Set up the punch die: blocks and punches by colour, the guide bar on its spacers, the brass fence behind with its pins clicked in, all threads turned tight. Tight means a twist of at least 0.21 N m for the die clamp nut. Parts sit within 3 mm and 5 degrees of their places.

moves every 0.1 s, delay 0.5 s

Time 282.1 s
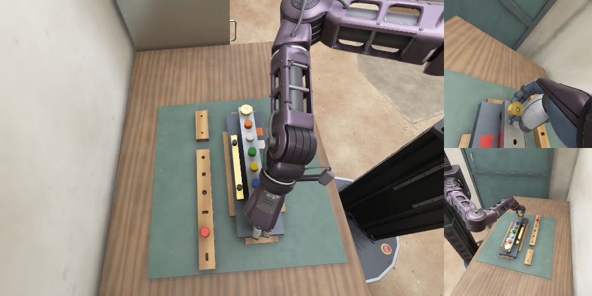C562 R517628273500600500454500411022t511523604i522554605m506560605r492536547l482535542e535570359

R495499502500516501500
Rt514532485i494483494m500481492
Rt509532485i494481493m500478491
Rt493525488i496485494m500481493
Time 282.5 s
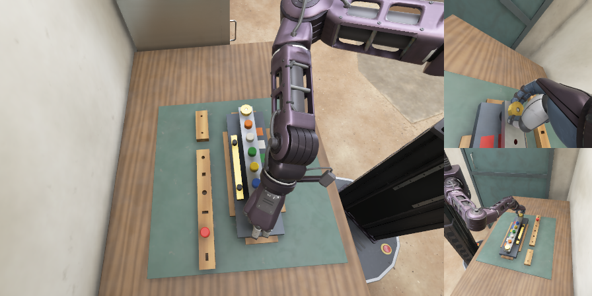C562 R517628273500600500453500412022t511523604i522554605m506560605r492536547l482535542e535569359

Rt490508497i497486494m500484493
Rt493504499i497485494m500487494
Rt492498503i498490497m500492497r500500501l500500501
Rt489480508i500504500m501505500r500500503l501499504
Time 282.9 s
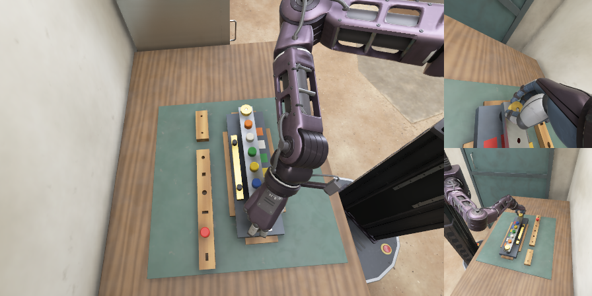C562 R516628273500600500440500420013t525531602i522553605m504559605r492536547l482535542e535570358

Rt489463510i501516501m501517501r500498506l501498505
Rt488458510i501518500m501520501r500498507l500499504
Rt489454507i500517500
R501508502502500499500t490456503i500507500l500500501
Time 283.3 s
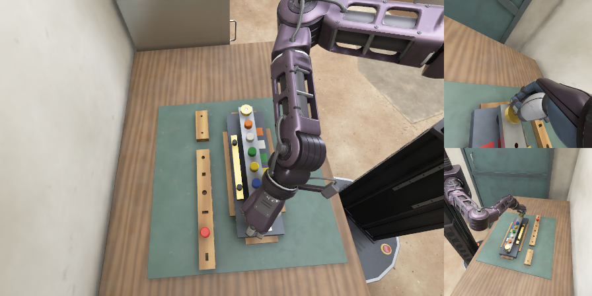C562 R515628272500600499439499421000t526550594i520550604m504550603r492536547l482535542e535570358

Rt491458499m500501500l500500501
Rt492462497i500499500l500500501
Rt501501500l500500501
Rt504515503
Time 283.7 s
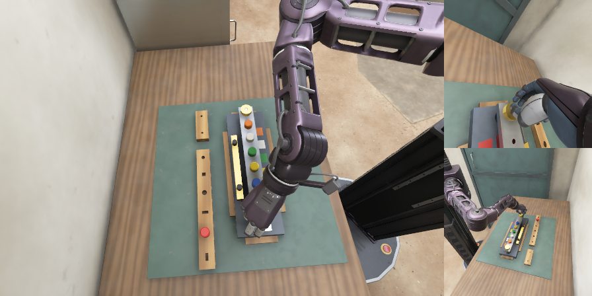C562 R515626273499600499438498421016t519536599i520564606m505564605r492534553l482533547e535569359

Rt504518503l501500501
R501499499t502510501
hold
hold
